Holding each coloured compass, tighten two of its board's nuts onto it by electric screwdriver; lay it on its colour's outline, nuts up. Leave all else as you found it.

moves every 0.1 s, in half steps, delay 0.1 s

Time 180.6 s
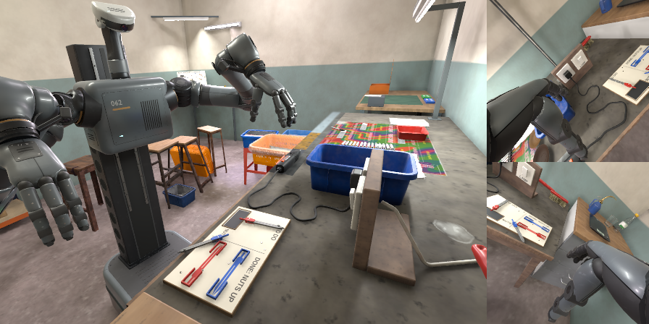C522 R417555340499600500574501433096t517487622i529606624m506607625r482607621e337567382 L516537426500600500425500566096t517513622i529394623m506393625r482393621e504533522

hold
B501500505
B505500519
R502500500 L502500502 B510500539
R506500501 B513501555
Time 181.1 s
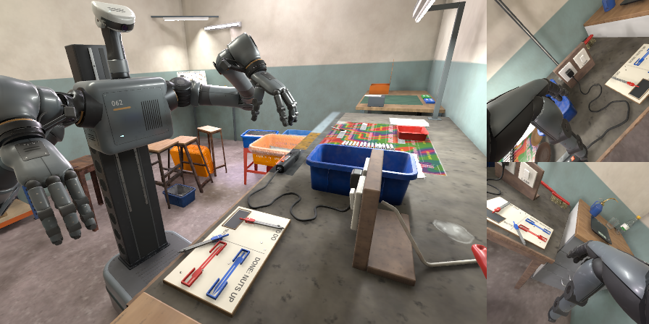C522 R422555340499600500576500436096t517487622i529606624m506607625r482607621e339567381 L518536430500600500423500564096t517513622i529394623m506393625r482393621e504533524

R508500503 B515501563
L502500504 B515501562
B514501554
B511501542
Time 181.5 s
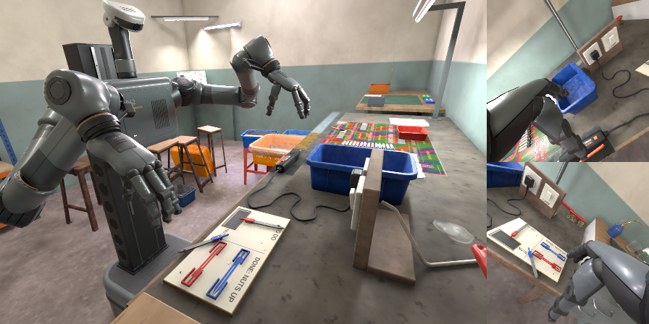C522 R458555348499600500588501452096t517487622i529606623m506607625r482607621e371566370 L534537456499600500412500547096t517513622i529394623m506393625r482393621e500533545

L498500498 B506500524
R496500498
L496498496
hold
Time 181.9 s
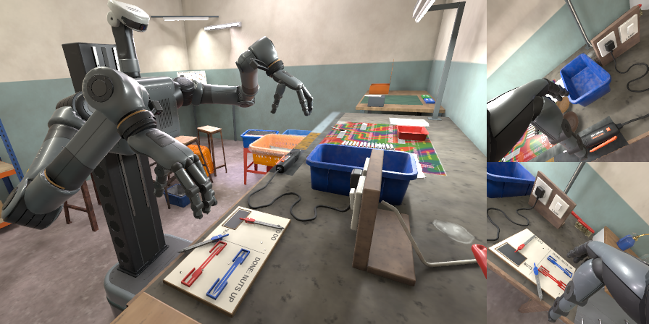C522 R465555351499600499590501456096t517487622i529606623m506607625r482607621e377566369 L537537461500600500410500543096t517513622i529394623m506393625r482393621e499533549

hold
L502502502
hold
hold
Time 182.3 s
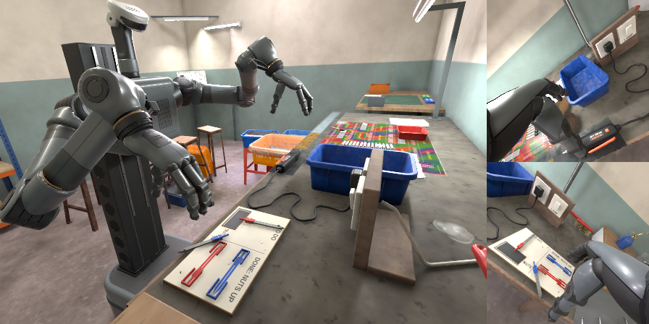C522 R465555351499600499590501456096t517487622i529606623m506607625r482607621e377567369 L537537460499600500410500543096t517513622i529394623m506393625r482393621e499533549

hold
hold
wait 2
Lr501507501
Lr503532498
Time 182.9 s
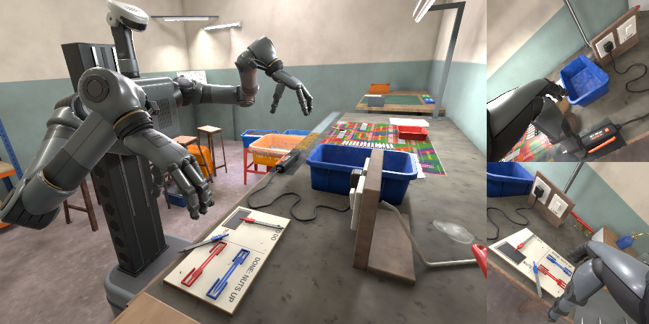C522 R465555351499600499590501456096t517487622i529606623m506607625r482607621e377567369 L537537461500600500410500543096t517513622i529394623m506393625r482393621e499533549

Lr505560475
Lr504555450
Lr502529455
hold
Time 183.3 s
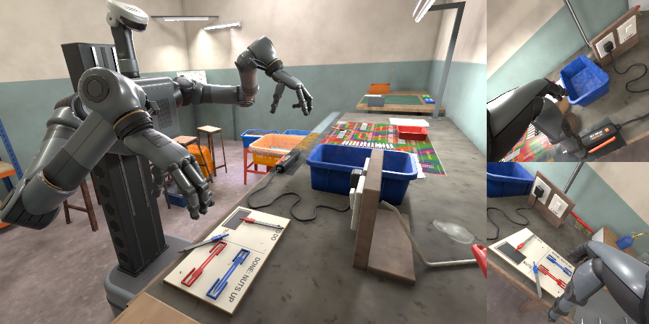C522 R465555351499600499590501456096t517487622i529606623m506607625r482607621e377567369 L537537461500600500410500543096t517513622i529394623m506393625r487459584e499533549

Lr500501493
R498500500 Lr500500495
Rm500499500 Lr500499496
Rm500488501r501494501 Lr500499497
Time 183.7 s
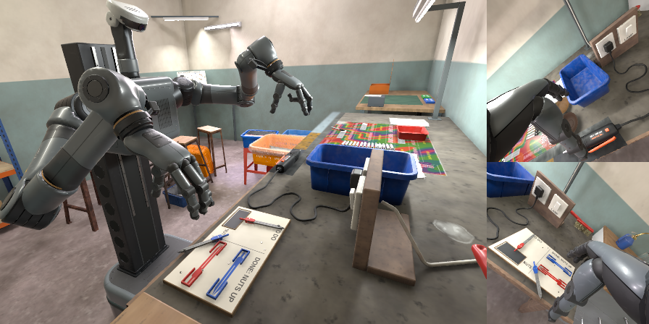C522 R465555350499600499590501456096t517487622i529606623m506607625r482607621e377567369 L537537461500600500410500543096t517513622i529394623m506393625r487460569e499533549

Rm500457489r503467498
Ri500499500m500443465r505439475
Rm500458456r504447454
Rm500482467r501472452
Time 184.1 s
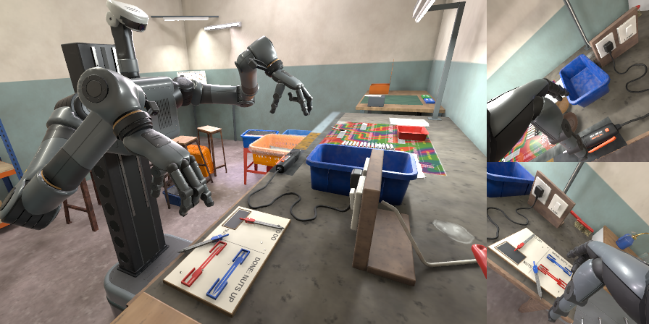C522 R465555351499600499590501456075t517487622i529605624m506553601r486555607e377567369 L537537461500600500410500543096t517513622i529394623m506393625r487460567e499533549

Rm500495486
R502500500m500498493
Rr500500496
R506500503500496500500t500505501i499490501 L498512502500504500500t500495501i500504501m500505500
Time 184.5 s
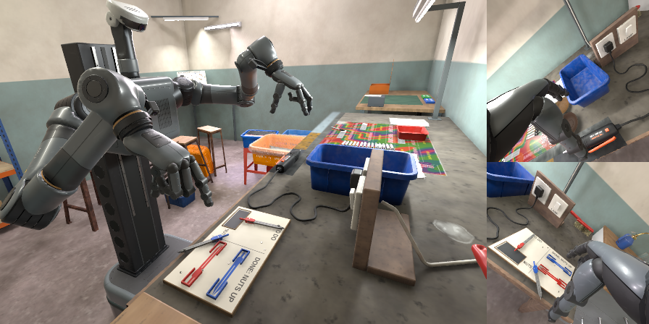C522 R465555351499600500590501456071t517487622i529605624m506544577r487540568e377567369 L537537461500600500410500543096t517513622i529394623m506393625r487460567e499533549

R513498507500486500500t500510502i499485501 L492538503500510500500t500490502i499510501m500511500
R525498512500476500500t500511501i499485496 L490568503500514500500t500486502i499512501m500512500
R535500515500470500500t500511499i499487489 L492594503500512500500t500489501i499512500m500512500
R539500517500466500500t500511494i499487486 L494600501500508500500t500493500i500504500m500505500
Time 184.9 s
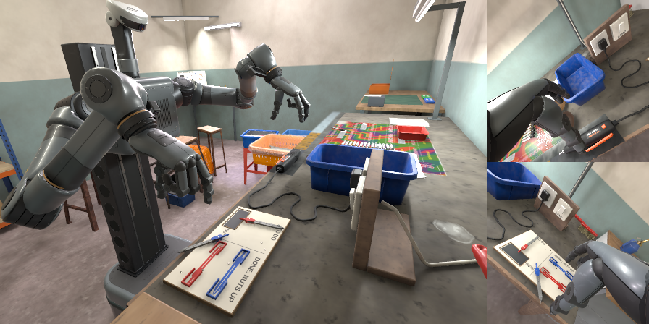C522 R469555352499600499595501468051t517498624i527587622m506544575r487540567e380565368 L535547461500600500413500550080t517502624i528406625m506405625r487460567e496540554

R538500519500464500500t500513487i499489490 L496588502i500504500m500505500
R539498517500464500500t500512486i499490495 L498568500500502500500t500501499i500501500m500501500
R541500518500464500500t500510490i499491498 L500548500t500497501i499507500m500507500r500500499
R541500518500464500500t500510495 L500530500t500500499i500501500m500502500r500501500
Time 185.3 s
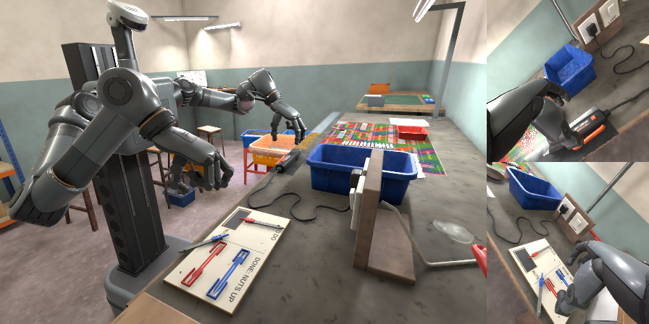C522 R477555356498600499600502494027t517515610i526572609m506544575r487540567e387563367 L534564461500600500415500552070t517497624i527411625m506410625r487460567e492546558

R539500517500464498500t500510499i499495500 L500514500t500497500i500501500m500502500r500501500
R538498519500464498500t500505500i500499500 Lt500485499i500506500m500506499r500500498
R538498519500464500500t501505498i500493497m500500498r500500498 Lt500499500i500499500m500499500r500499500
R539500517500464500500t500499500i500498500m500500499r500499500
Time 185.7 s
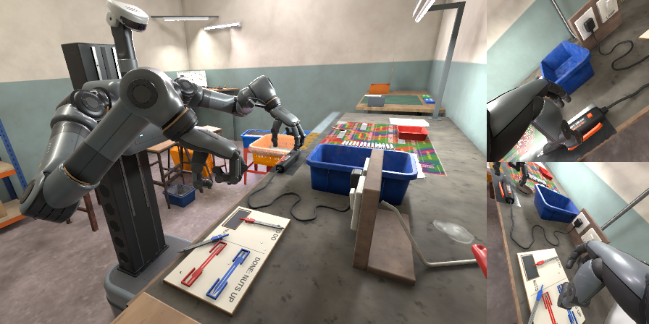C522 R486555360499600499598502521014t517524608i526566609m506544575r487540567e395559366 L535567461500600500415500552055t517488624i527416625m506416624r487460565e492547558

R541500518500464500500t500502500r500500501
R541500518500464500500i500500501m500500501r500500501 Lr500500501
R538500519500464500500t501508498i500492497m500500499r500501498
R538500519500464500500t500501500i500501500m500500501r500501500
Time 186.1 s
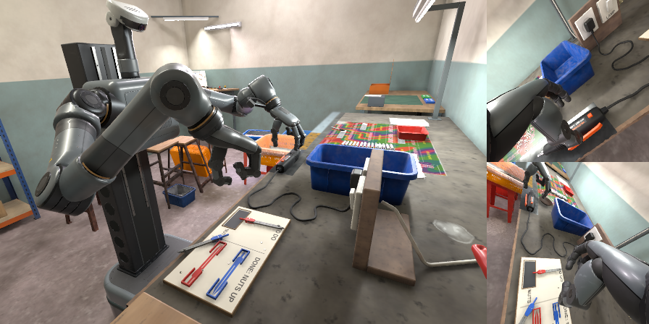C522 R495555364498600499588502547010t518527607i525563608m506544575r487540567e405555367 L535567461500600500415500552065t517494624i527412625m506412625r487459567e492547558

R539498517498464500500r500500501
R539500517498464498500t499498501m500500501
R538502519500464500500
R537510517500468500500
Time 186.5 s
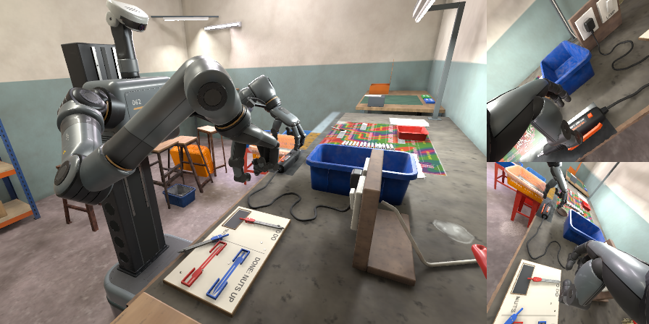C522 R503555367499600498573502569010t517528607i526565609m506544575r487540567e416550369 L535567461500600500415500552066t517494624i527412625m506412625r487459567e492547558

R531522515500474500500
R521534510500480500500
R512534505500488500500
R502526500
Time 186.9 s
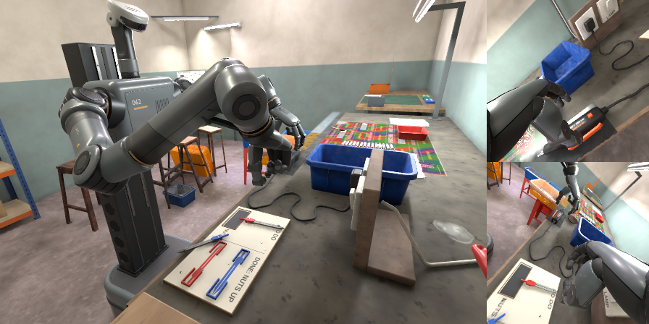C522 R509560370498600498560503580010t517528607i526565609m506544575r487540567e421548371 L535567461500600500415500552066t517494624i527412625m506412625r487459567e492547558

R498512498
hold
hold
R502500502
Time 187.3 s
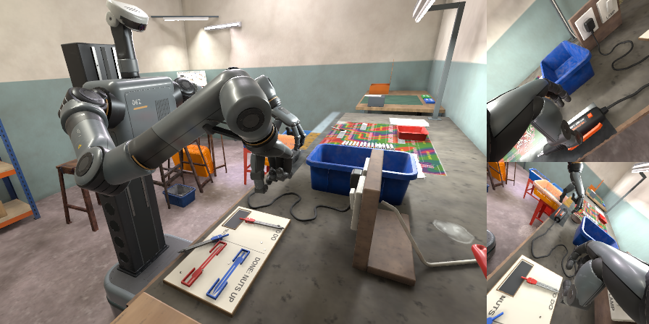C522 R509563370498600498558503581010t517528607i526565609m506544575r487540567e421549372 L535567461500600500415500552066t517494624i527412625m506412625r487459567e492547558

L498506500
L498522500
L496538502
L496550502
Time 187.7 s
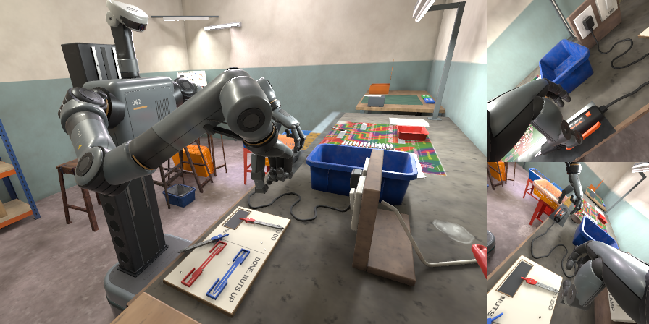C522 R509563370498600498558503581010t517528607i526565609m506544575r487540567e421549372 L534571461500600500415500552066t517494624i527412625m506412625r487459567e491548559

L496554502
L498546500
L500536500
L500526500
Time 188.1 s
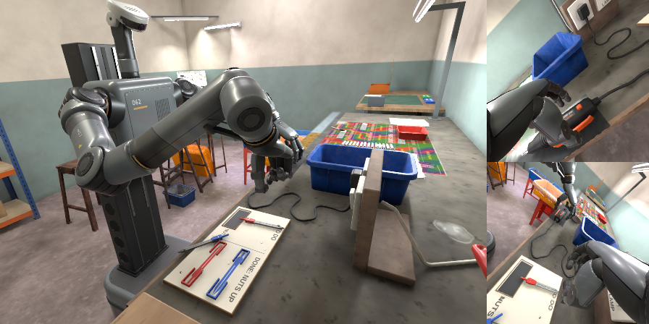C522 R509563370498600498558503581010t517528607i526565609m506544575r487540567e421549372 L534581461500600500415500552066t517494624i527412625m506412625r487459567e489552560

L500516500
L500508500
hold
hold
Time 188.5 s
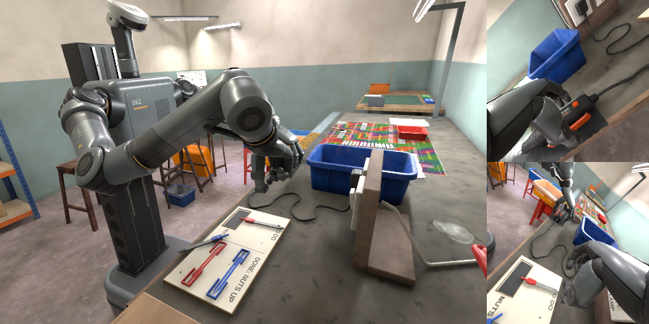C522 R509563370498600498558503581010t517528607i526565609m506544575r487540567e421549372 L534584462500600500415500552066t517494624i527412625m506412625r487459567e488553560

hold
Lt500496500i500504500m500505500
hold
Lt500496500i500504500m500505500
Lt500496500i500504500m500505500
Li500505500m500505500
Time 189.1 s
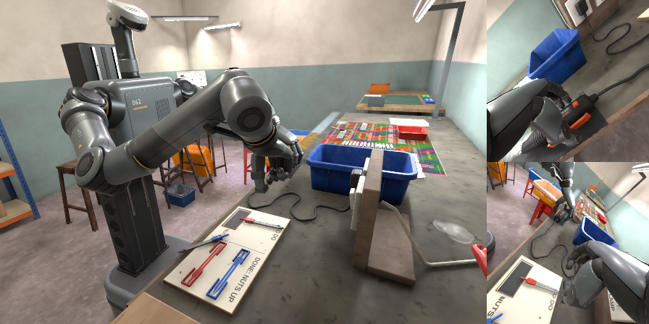C522 R509563370498600498558503581010t517528607i526565609m506544575r487540567e421549372 L534584462500600500415500552058t517491624i527416625m506417625r487459567e488553560

Lt500496500i500505500m500505500
Lt500496500i500505500m500505500
Lt500496500i500505500m500505500
Lt500496500i500505500m500505500
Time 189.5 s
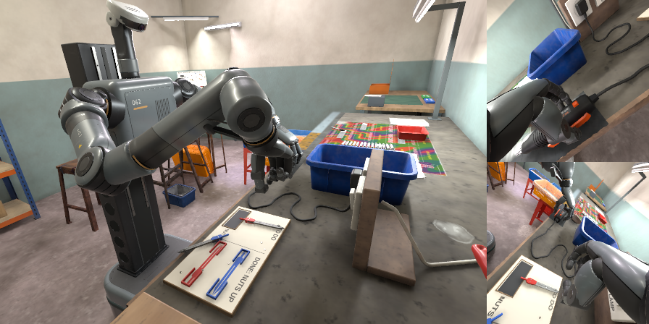C522 R509563370498600498558503581010t517528607i526565609m506544575r487540567e421549372 L534584462500600500415500552046t517486624i526423625m506424625r487459567e488553560

Lt500501500i499506500m500505500
Li499506500m500500499
Lt500491499i500503499m500504499r500500499
Lt501479497i500506499m500507498r500500497
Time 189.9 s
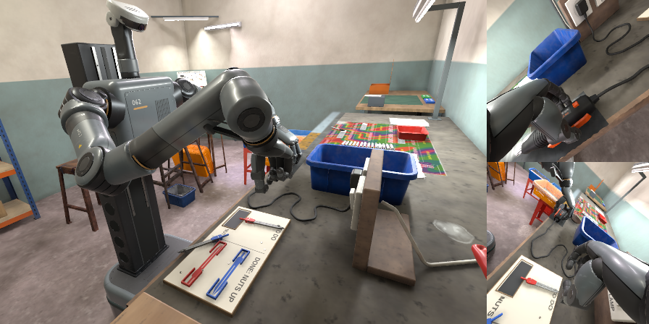C522 R509563370498600498558503581010t517528607i526565609m506544575r487540567e421549372 L534584461500600500415500552044t517487624i526428625m506427624r487459567e488553560

Lt502471494i499510497m500512496
Lt502474494r500500497
Lt502473494i499514497m500514496r500500497
Lr500500497
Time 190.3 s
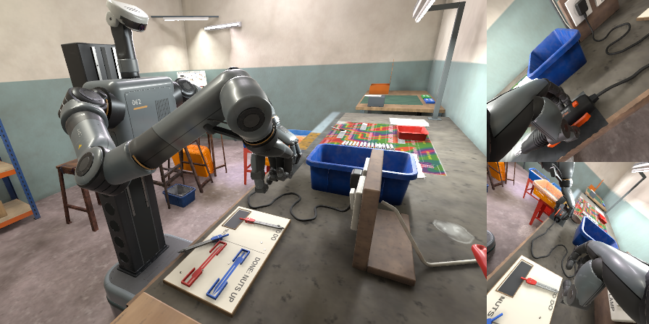C522 R509563370498600498558503581010t517528607i526565609m506544575r487540567e421549372 L534584462500600500415500552040t517484624i526427625m506427624r487459563e488553560

Lr500500497
hold
Li499513497r500499497
hold
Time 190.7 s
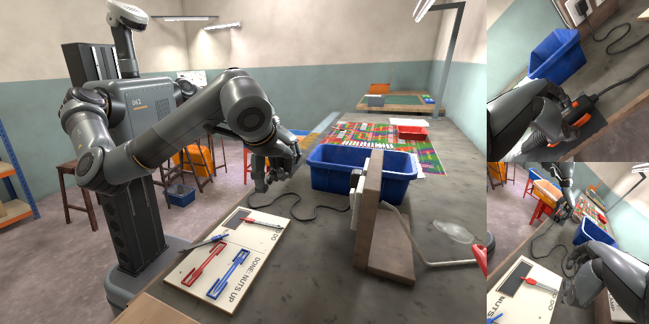C522 R509563370498600498558503581010t517528607i526565609m506544575r487540567e421549372 L534584462500600500415500552040t517484624i526428625m506428624r487459560e488553560

L500498498
Lr500499498
hold
hold
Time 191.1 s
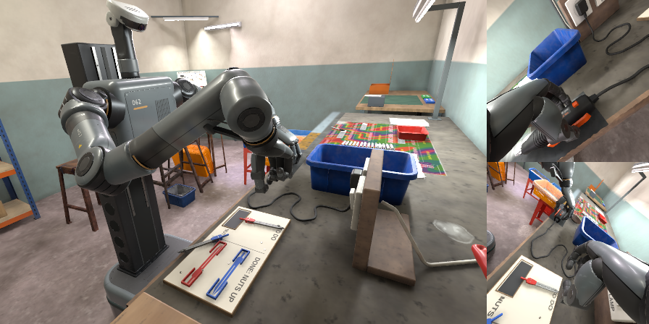C522 R509563370498600498558503581010t517528607i526565609m506544575r487540567e421549372 L534584461500600500415500552040t517484624i526428625m506428624r486458557e488553560

R498524500 L498470498498500500500e508484501
R498550500 L495440492494498501500
R496564500500500498500 L486418477488498505500
R496560500 L477410462481498508500
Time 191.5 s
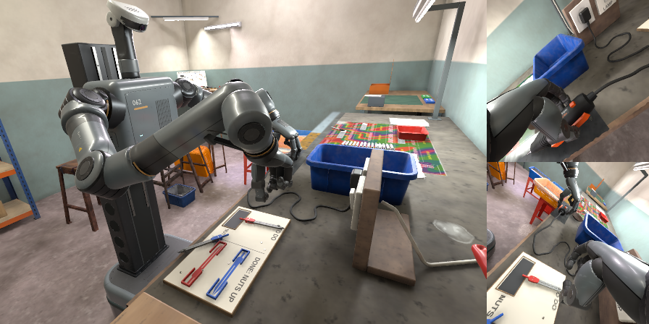C522 R509572370499600498558502581010t517528607i526565609m506544575r487540567e419553372 L533574459498600495414501551040t517484624i526428625m506428625r486458556e490550559

R496548500 L469416447473496512500
R498532500 L465430441469494513500
R500516500 L463446441467494515500
L463454441467496515500
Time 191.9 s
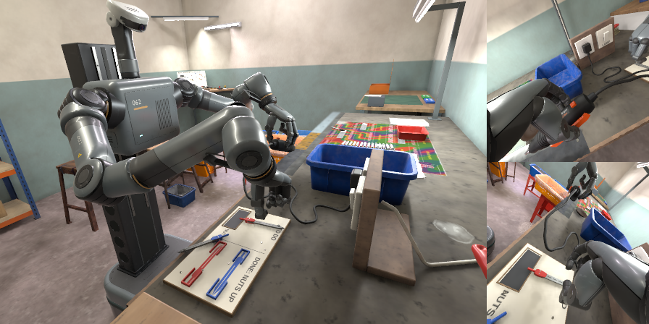C522 R509580370499600498558502581010t517528607i526565609m506544575r487540567e417556373 L525559446489596473412503548040t516484624i526428625m506428625r486458556e492552552

L463458441467496513500
L463460441467494513500
R498500500 L463462439467494515500
L463464439467496515500e495524463
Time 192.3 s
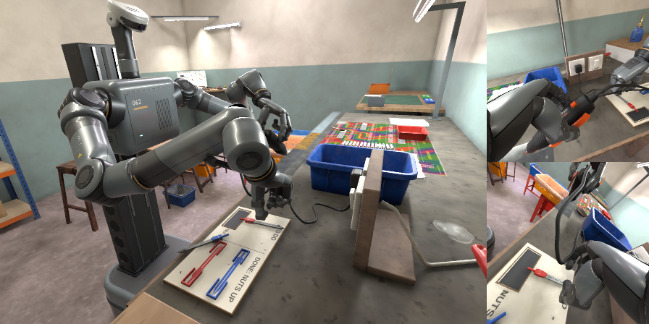C522 R509580370499600498558502581010t517528607i526565609m506544575r487540567e417556373 L517551432480584450410504543040t516484624i526428625m506428625r486458556e492558544

L461466438467496515500
L461470438467496515500
L461474438467496515500
L461476438467494513500
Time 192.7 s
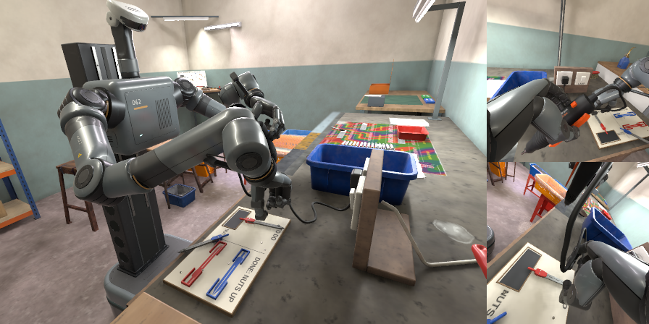C522 R509580370499600498558502581010t517528607i526565609m506544575r487540567e417556373 L509544417473567430408504539040t516484624i526428625m506428625r486458556e489565535

L461478438467494513500t504473494i499512497m500514495
L461480438467496515500
L461478438467496515500
L461476438467494515500
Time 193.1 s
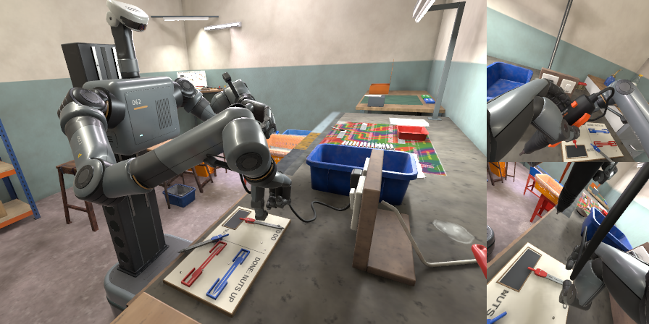C522 R509580370499600498558502581010t517528607i526565609m506544575r487540567e417556373 L502540405470548417406503535040t517484624i526428625m506428625r486458556e485572527

L459472436467494515500e457534440
L459468436467496513500e457528440
L465474445471496512500e466518453
L474486458475496510500e479510470
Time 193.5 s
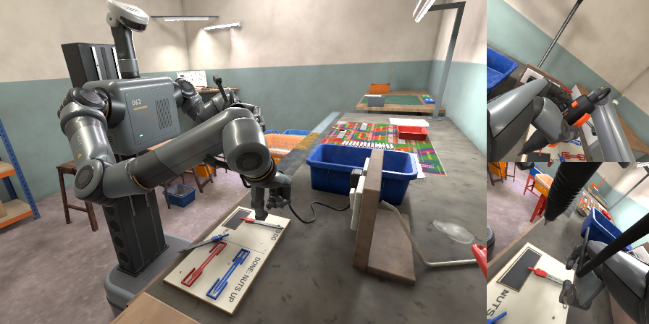C522 R509580370499600498558502581010t517528607i526565609m506544575r487540567e417556373 L493533389470521407405501531040t517484624i526428625m506428625r486458556e474579512

L482504474483498507500e492504495
L491518489e503500510
L498514498498500502500e505498510
Le501500506
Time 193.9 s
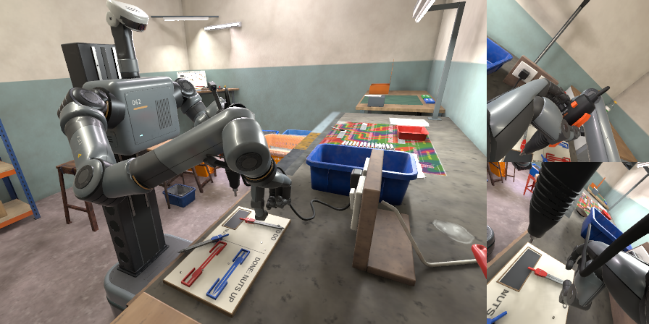C522 R509580370499600498558502581010t517528607i526565609m506544575r487540567e417556373 L491535386471513405404500530040t517484624i526428625m506428625r486458556e473580512

hold
L498498502
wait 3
R498496500 L498496502
hold
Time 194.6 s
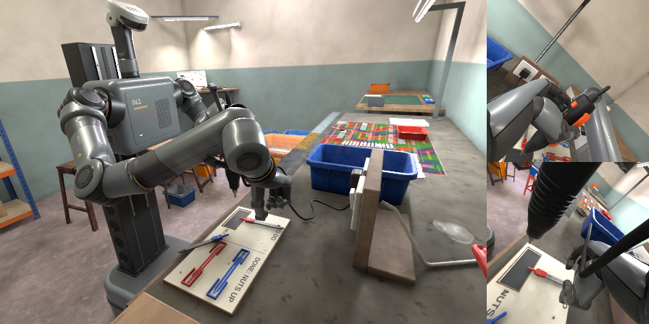C522 R509580370499600498558502581010t517528607i526565609m506544575r487540567e417556373 L491535386471513405404499530040t517484624i526428625m506428625r486458556e473580512

R498498500 L498498502
L498498500
R500500502
L500498502
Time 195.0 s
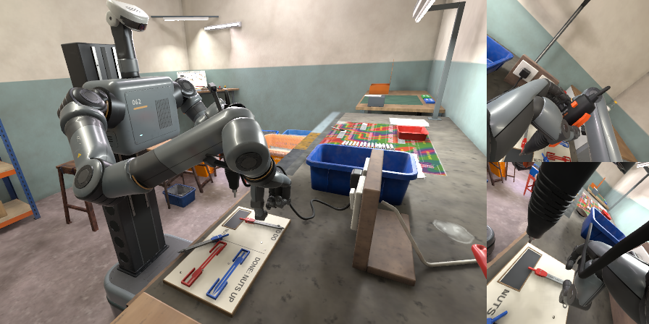C522 R508579370499600498558502581010t517528607i526565609m506544575r487540567e417556373 L491535386471513405405499530040t517484624i526428625m506428625r486458556e473580512

R500500502 L500498502
R500504502
R500510502498498500500
R500512502 Lt505473494
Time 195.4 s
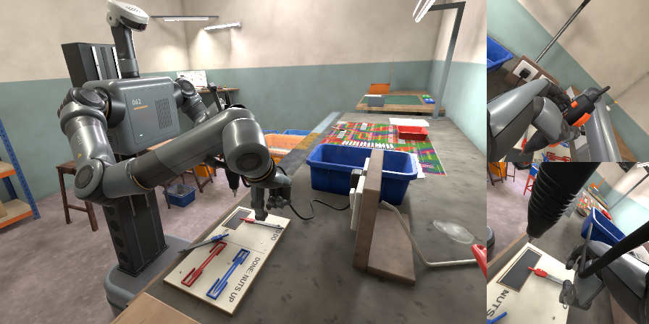C522 R509581370499600497558503582010t517528607i526565609m506544575r487540567e417556373 L491535386471513405404499530040t517484624i526428625m506428625r486458556e473580512

R500510502
R500510504
R500512504
R502512504
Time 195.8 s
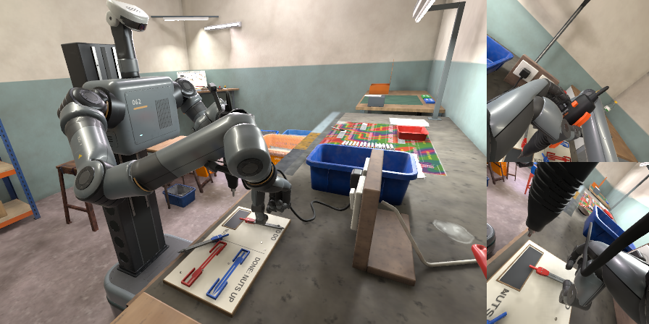C522 R509583370499600497557503582010t517528607i526565609m506544575r487540567e417557374 L491535386471513405405499530040t518484624i526428625m506429624r486458556e473580512

R502510502
R500510502
R500510502 Lt502473493
R500510502
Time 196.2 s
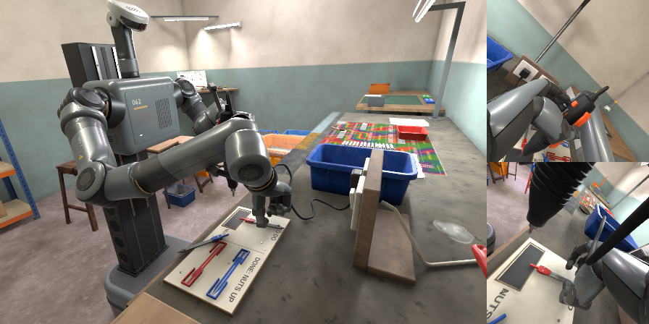C522 R509586371499600497557503582010t517528607i526565609m506544575r487540567e417558374 L491535386471513405405499530040t518484624i526428625m506428624r486458556e473580512

R500510502
R500510502
R500510502
R500508500
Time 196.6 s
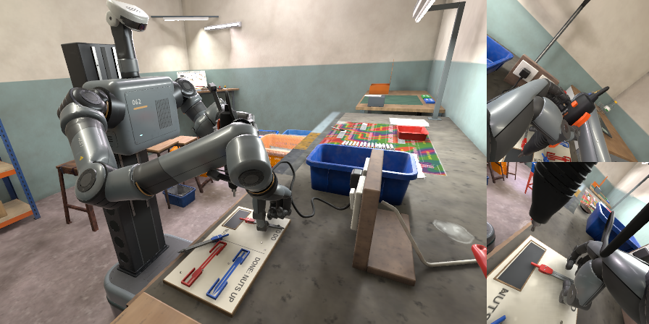C522 R509588371499600497557503582010t517528607i526565609m506544575r487540567e416559375 L491535386471513405405499530040t518484623i526428625m506428624r486458556e473580512

R500504500
R498502500
R498498500
Ri500500501
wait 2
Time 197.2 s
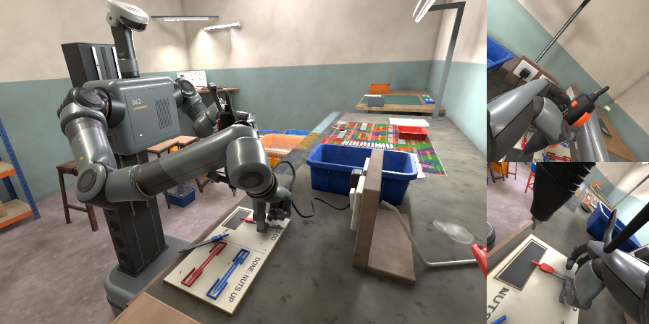C522 R509588371499600497557503582010t517528607i526565609m506544575r487540567e416559375 L491535386471513405405500530039t518484623i526428625m506428624r486458556e473580512

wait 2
R498498500t500505500i499495500
R498496500
Ri499494499
Ri499495500
R500498502i499495500
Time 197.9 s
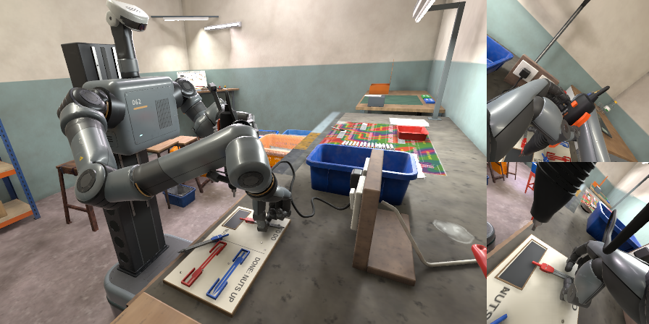C522 R509588371499600497557503582002t517532608i525559609m506544575r487540567e416559375 L491535386470513405405500530039t518484623i526428625m506428624r486458556e473580512

Rt500502500i499495500
Rt500503500i499495500 Lt502473494m500514495
Rt500504500i499495500
Rt501501499i500498498r500500499
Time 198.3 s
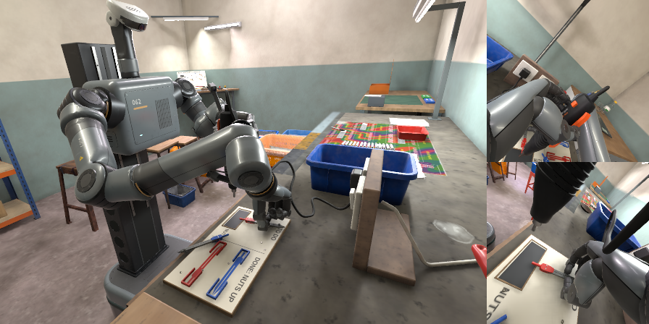C522 R509588371499600497557503582000t517534608i524554610m506544575r487540567e416559375 L491535386470513405405500530040t517484623i526428625m506428624r486458556e473580512

Rt501503498i500497497m500500498r500500498
Rm500500497r500500497
Rt501506498i500495498m500500497r500500497
Ri500494497m500500497r500500497
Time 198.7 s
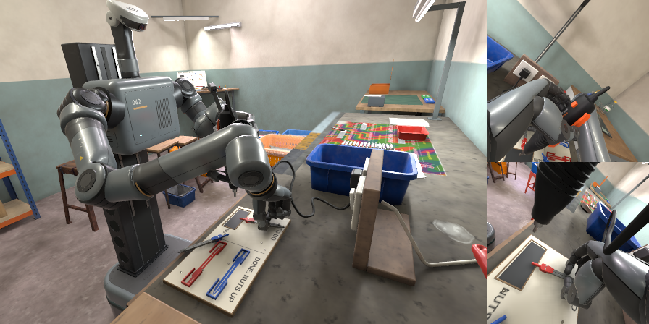C522 R509588371499600497557503582000t517534608i525553609m506544573r487540565e416559375 L491535386471513405405500530039t517484623i526428625m506428624r486458556e473580512

Rt501507498m500500497r500500497
R500498500t501508497i499493496m500500497r500500497
R500490500
R498480498500502500500t501508496i499492495m500500497r500500497
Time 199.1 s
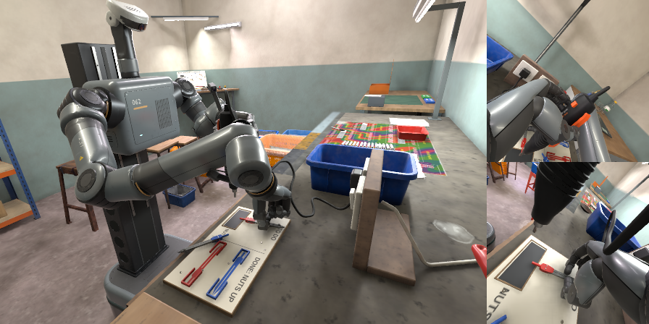C522 R509588371499600497557503582000t517534608i524553609m506544569r487540561e416559375 L491535386471513405405500530039t517484623i526428625m506428624r486458556e473580512

R485474485500508500500
R471474465500516500500m500500497r500501498
R457482444500526500500
R446490431500532500500m500501498r500501499 L496498496
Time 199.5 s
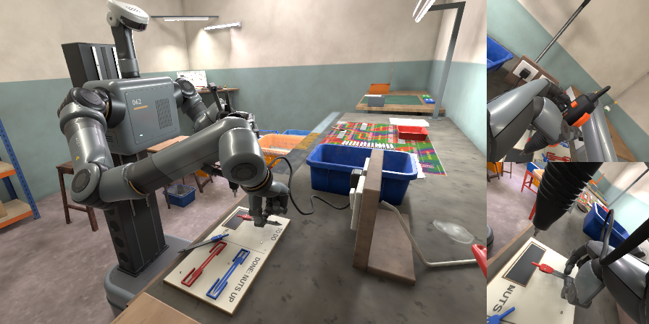C522 R505583366499600497564503577000t517534608i524553610m506544566r487541558e411559371 L491535386470513405405500530039t517484623i526428624m506428624r486458556e473580512

R440496425502534500500 L488500473e511486485
R438496424502536500500m500501498r500501499 L478500448498500500500e523472470
R440496425500536500500 L469502423e524462452
R440496425500536502500 L464506408496500500500e510462435
